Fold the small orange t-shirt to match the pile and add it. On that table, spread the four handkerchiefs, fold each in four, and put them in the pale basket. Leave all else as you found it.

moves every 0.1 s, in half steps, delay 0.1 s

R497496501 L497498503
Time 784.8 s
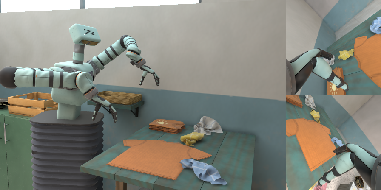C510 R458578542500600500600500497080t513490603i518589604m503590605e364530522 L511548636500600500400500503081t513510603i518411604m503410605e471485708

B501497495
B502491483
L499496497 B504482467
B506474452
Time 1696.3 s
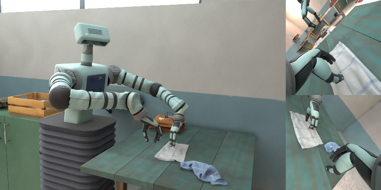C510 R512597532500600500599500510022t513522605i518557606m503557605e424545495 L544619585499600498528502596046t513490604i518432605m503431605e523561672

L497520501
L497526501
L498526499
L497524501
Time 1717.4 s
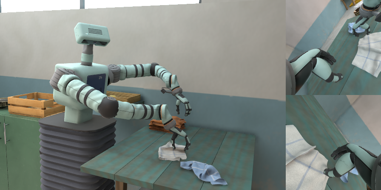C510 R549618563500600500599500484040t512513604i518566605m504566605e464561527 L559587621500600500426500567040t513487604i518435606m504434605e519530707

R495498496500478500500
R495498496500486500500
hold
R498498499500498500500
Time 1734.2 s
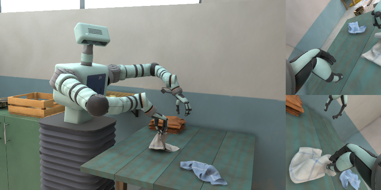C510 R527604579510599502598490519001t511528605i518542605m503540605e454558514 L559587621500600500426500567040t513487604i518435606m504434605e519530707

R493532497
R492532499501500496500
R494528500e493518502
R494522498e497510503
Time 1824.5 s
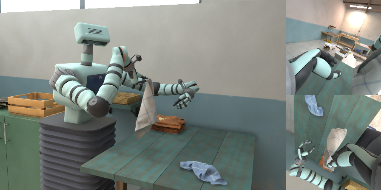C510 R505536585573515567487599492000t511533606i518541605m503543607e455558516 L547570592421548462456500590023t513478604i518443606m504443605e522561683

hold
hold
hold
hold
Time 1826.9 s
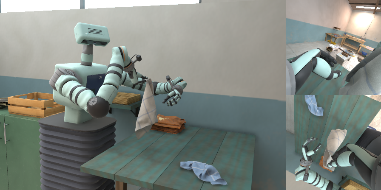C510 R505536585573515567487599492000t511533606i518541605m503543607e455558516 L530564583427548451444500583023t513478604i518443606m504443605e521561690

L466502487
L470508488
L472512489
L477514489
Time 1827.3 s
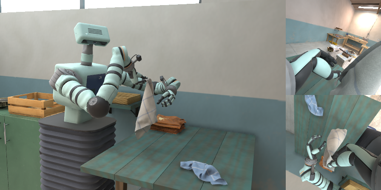C510 R505536585573515567487599492000t511533606i518541605m503543607e455558516 L524566580429549449442500581023t513478604i518443606m504443605e521561690

L480512490
L482510491
L482508491
L484506492
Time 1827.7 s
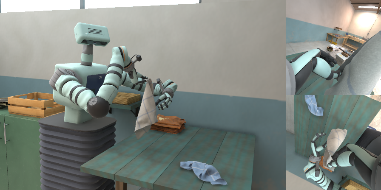C510 R505536585573515567487599492000t511533606i518541605m503543607e455558516 L520569577429548449442500581023t513478604i518443606m504443605e521563689

L486504492
L489502496
L493500497
R497498501
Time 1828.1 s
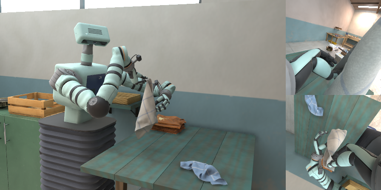C510 R505536585573515567487599492000t511533606i518541605m503543607e455558516 L517571576429548449442500581023t513478604i518443606m504443605e520564688

hold
hold
hold
hold
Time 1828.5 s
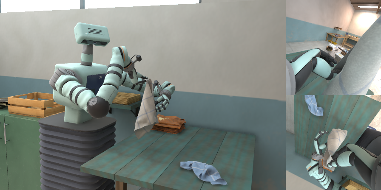C510 R505536585573515567487599492000t511533606i518541605m503543607e455558516 L517571576429548449442500581023t513478604i518443606m504443605e520564688

hold
L497500497
L498502493
L498504489
L496508488
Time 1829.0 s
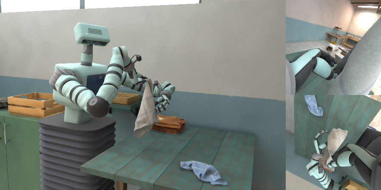C510 R505536585573515567487599492000t511533606i518541605m503543607e455558516 L517572574429548449442500581023t513478604i518443606m504443605e520564686

L497510490
L497510492
L497512492
L496512494
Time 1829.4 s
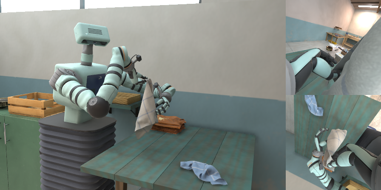C510 R505536585573515567487599492000t511533606i518541605m503543607e455558516 L517574572429548449442500581023t513478604i518443606m504443605e520566684

L498514495
L497514497
L496510499
L498508499
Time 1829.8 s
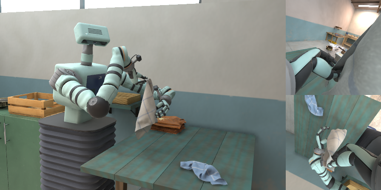C510 R505536585573515567487599492000t511533606i518541605m503543607e455558516 L517578571429548449442500581023t513478604i518443606m504443605e519568684

hold
hold
hold
hold
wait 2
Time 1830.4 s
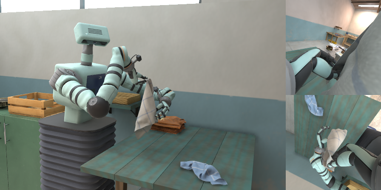C510 R505536585573515567487599492000t511533606i518541605m503543607e455558516 L517579571429548449442500581023t513478604i518443606m504443605e519569683

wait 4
L497498503t500495500i500505500m500504500
Li500506500
L494496504t500495500i500506500m500505500
L494496504t500496500i500506500m500505500
L496498505t500496500i500506500m500505500
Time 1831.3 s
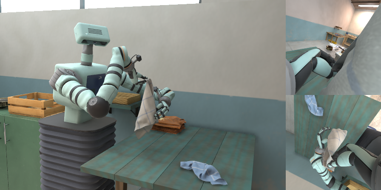C510 R505536585573515567487599492000t511533606i518541605m503543607e455558516 L516579571429548449442500581011t513473605i518450606m504448605e519569684

Lt500496500i500507500m500505500
L495496502t500496500i500507499m500505500
L494496504t500495500i500505499m500505500
Lt500495500i500506498m500505500
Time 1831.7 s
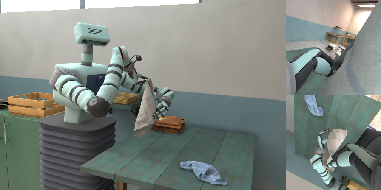C510 R505536585573515567487599492000t511533606i518541605m503543607e455558516 L516579572429548449442500581000t513468605i518457606m504454605e519569685

Lt500495500m500505500
Lt500493500m500506500
Lt500496499i499502499m500503499
Lt500490497i499505499m500504498
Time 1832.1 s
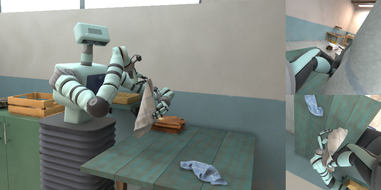C510 R505536585573515567487599492000t511533606i518541605m503543607e455558516 L516579572429548449442500581000t513468606i518457606m503457607e519569685

Lt501484495i499509497m500506497
hold
hold
hold
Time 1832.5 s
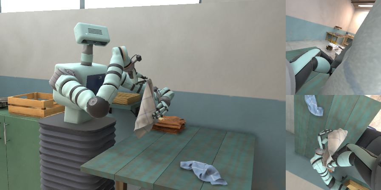C510 R505536585573515567487599492000t511533606i518541605m503543607e455558516 L516579572429548449442500581000t513468606i519458606m502458606e519569685

hold
hold
hold
hold
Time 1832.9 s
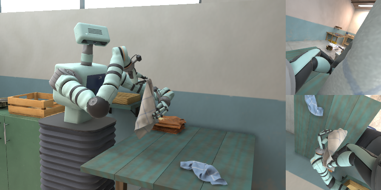C510 R505536585573515567487599492000t511533606i518541605m503543607e455558516 L516579572429548449442500581000t513468606i519458606m502458606e519569685

hold
hold
hold
hold
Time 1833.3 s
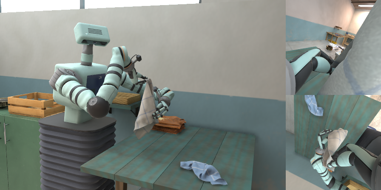C510 R505536585573515567487599492000t511533606i518541605m503543607e455558516 L516579572429548449442500581000t513468606i519458606m502458606e519569685

hold
hold
hold
hold
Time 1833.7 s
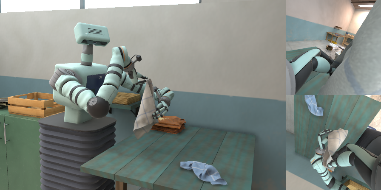C510 R505536585573515567487599492000t511533606i518541605m503543607e455558516 L516579572429548449442500581000t513468606i519458606m502458606e519569685

hold
hold
hold
hold
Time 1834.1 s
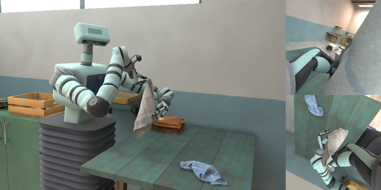C510 R505536585573515567487599492000t511533606i518541605m503543607e455558516 L516579572429548449442500581000t513468606i519458606m502458606e519569685

hold
hold
hold
hold
